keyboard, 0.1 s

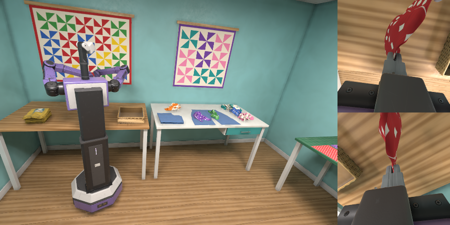R -779 599 1853, -2 99 -10, -98 0 19, 3. L -803 600 1725, -1 99 10, 99 0 13, 4. Base. Camera 881, 4 39 92, 100 -9 0

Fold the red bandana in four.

L> x2 B 0 0 1.1
